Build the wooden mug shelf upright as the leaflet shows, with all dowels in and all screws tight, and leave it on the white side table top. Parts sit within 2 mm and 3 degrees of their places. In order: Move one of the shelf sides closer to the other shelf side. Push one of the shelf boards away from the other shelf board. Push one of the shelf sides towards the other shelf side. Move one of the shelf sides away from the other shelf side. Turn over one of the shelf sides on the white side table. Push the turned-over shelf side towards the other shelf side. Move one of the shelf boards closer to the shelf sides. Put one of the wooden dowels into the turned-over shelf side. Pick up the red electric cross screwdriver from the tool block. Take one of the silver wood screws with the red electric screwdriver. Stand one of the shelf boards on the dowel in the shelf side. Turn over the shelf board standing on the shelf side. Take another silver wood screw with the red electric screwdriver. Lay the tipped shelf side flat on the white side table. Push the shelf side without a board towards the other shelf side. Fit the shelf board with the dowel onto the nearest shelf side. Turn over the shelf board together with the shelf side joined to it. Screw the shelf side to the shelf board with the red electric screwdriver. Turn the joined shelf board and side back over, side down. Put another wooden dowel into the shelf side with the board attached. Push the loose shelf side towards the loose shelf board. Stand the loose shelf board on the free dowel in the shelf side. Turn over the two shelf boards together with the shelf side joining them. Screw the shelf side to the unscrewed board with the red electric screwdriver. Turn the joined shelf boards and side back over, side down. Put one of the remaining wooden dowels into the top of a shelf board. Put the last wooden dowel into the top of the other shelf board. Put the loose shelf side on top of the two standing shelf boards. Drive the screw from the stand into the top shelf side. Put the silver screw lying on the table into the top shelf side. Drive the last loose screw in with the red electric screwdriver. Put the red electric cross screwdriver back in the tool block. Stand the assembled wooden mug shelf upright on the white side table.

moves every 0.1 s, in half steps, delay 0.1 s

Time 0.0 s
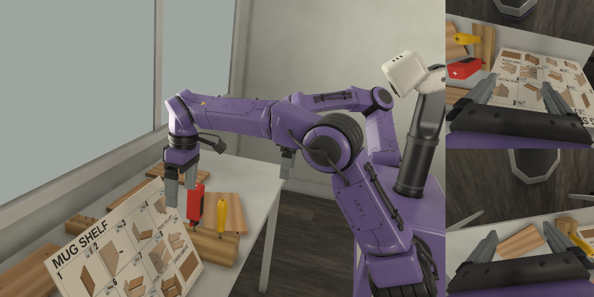C520 R559615522500600500466500406094e635560558 L480606451500600500466500406094e551549405

hold
R500498500 L500498500
R500490500e500490500 L500490500e500490500
R500478500e500478500 L500478500e500478500
R500466500e500466500 L500466500e500464500
R500454500e500454500 L502454499e500454500
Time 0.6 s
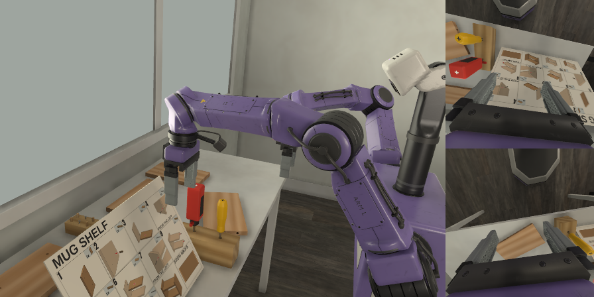C520 R559613522500600500466500406094e635559558 L480604451500600500466500406094e551548405

R502444499e501446498 L502444499e500448500
R500432500e503440495 L500432500e500444500
R500432500e501440496 L500432500e500444500
R500436500e499442498 L500436500e500444500
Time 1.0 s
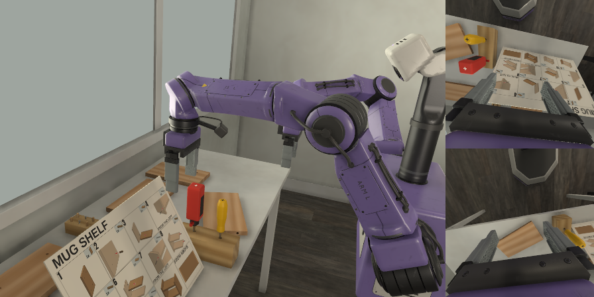C520 R559604522500600500466500406094e635551558 L480594451500600500466500406094e551541405

R500442500e500444500 L500442500e500444500
R500446500e500444500 L500446500e500444500
R500446500e500444500 L499446498e500444500
R500444500e500444500 L499444498e500444500
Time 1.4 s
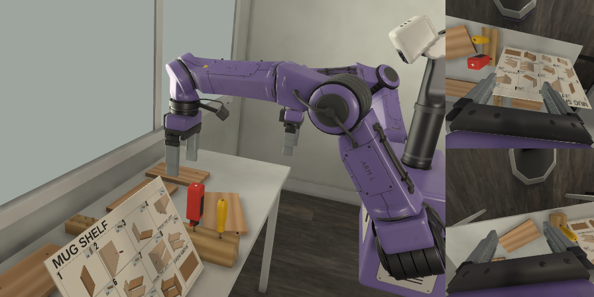C520 R559594522500600500466500406094e635542557 L480585451500600500466500406094e551532405

R500444500e500444500 L499444498e500444500
R500442500e500444500 L500442500e500444500
R500446500e500444500 L500444500e500444500
R500444500e500444500 L500444500e500444500
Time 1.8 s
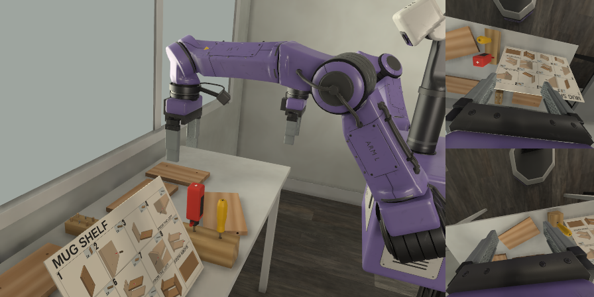C520 R559585522500600500466500406094e635533557 L480576450500600500466500406094e551523405

R502446499e500444500 L500446500e500444500
R502444499e500444500 L500446500e500444500
R501444498e500444500 L500444500e500444500
R500444500e500444500 L500444500e500444500
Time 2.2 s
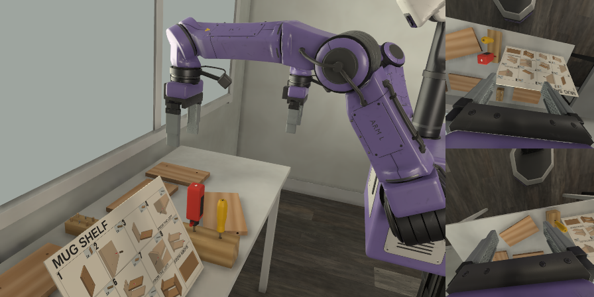C520 R559576522500600500466500406094e635524557 L480567451500600500466500406094e551514405

R500446500e498444501 L500444500e500444500
R500446500e498444501 L500446500e500444500
R500444500e500444500 L500444500e500444500
R500444500e500444500 L500444500e500444500
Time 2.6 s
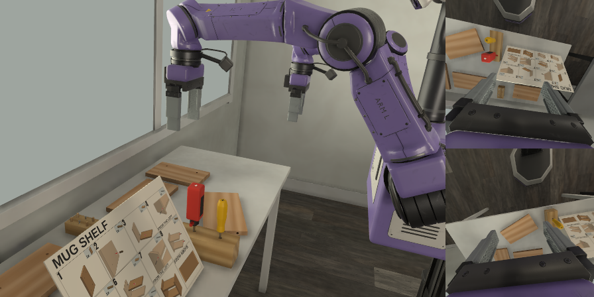C520 R559568522500600500466500406094e635515557 L480558451500600500466500406094e551505405

R500442500e500444500 L500442500e500444500
R500446500e498446501 L500446500e500444500
R500454500e497448503 L500454500e500444500
R500466500e497458505 L500466500e500452500
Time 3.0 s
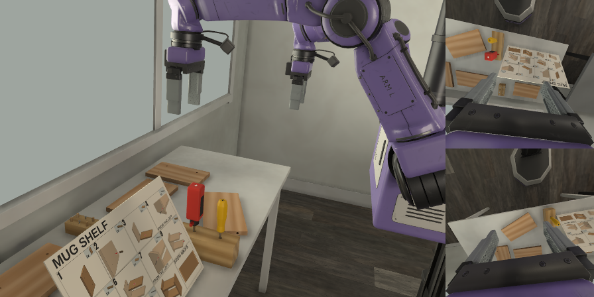C520 R559559522500600500466500406094e635506557 L480549451500600500466500406094e551496405

R500480500 L500480500
hold
hold
hold
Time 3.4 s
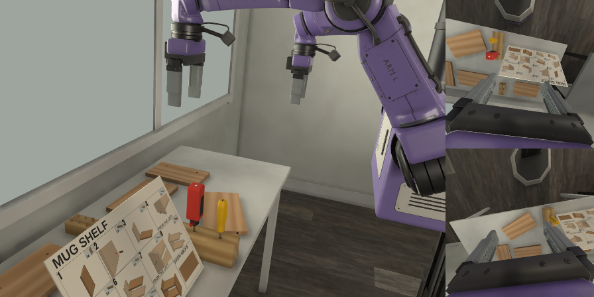C520 R559555522500600500466500406094e635500558 L480546451500600500466500406094e551490405

hold
L503500503502500499500
L506508513507502496500
L508520529515504494500
L514530548524506489500
L519540565534506486500
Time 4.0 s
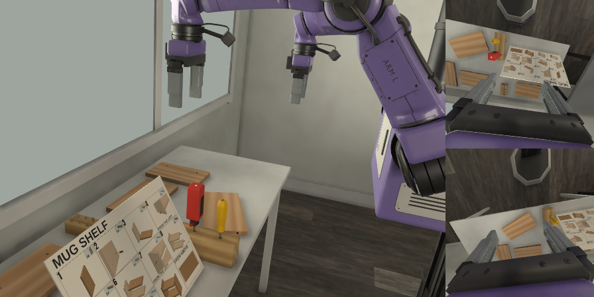C520 R559555522500600500466500406094e635500558 L481547452501600503465503406094e550490405

L526544584544508481500
L533544599554506478500
L539538614562504476500
L542526623570500476500
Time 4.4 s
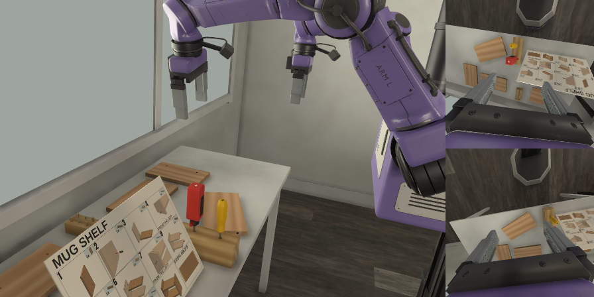C520 R559555522500600500466500406094e635500558 L484554464511596524463526411094e546492402

L543512629576494474500
L539494630582488472500e447542446
L531474624583478470500e444548441
L518456613583470470500e444556437
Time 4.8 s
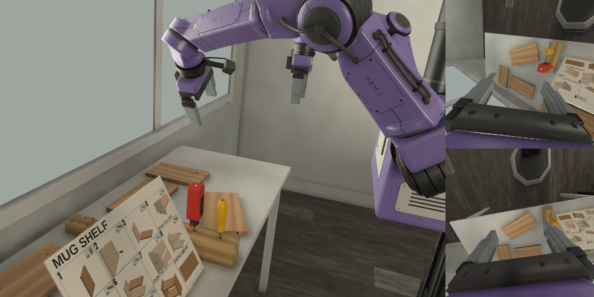C520 R559555522500600500466500406094e635500558 L491557485523577559471563428094e539497397

L500442596580460469500e448560434
L479434573576450466500e450568429
L459432545567440464500e455572423
L440438517557434461500
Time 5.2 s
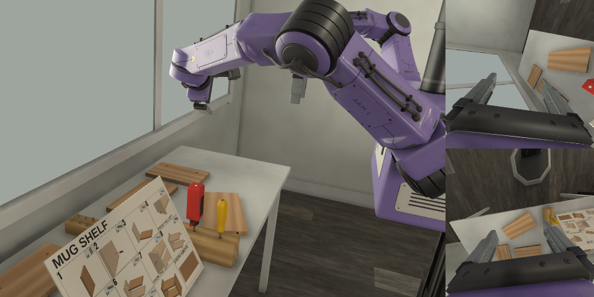C520 R559555522500600500466500406094e635500558 L493550502519540590495592460094e530506387

L425452486544430458500
L417474457529428456500
L417500428515428456500
L422526402499432459500e496584405
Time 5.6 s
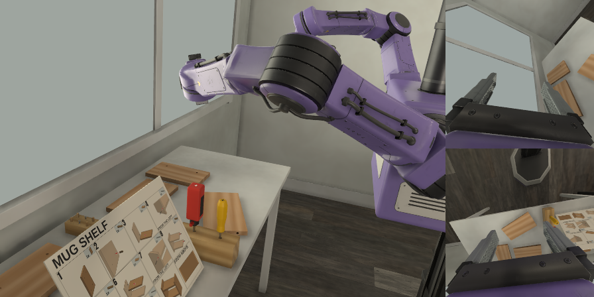C520 R559555522500600500466500406094e635500558 L482541503489513599526596490094e525518374

L429550375485438461500e507586400
L439572353471444465500e519578401
L454592332458452470500e531576399
L469604313447462476500e544568400
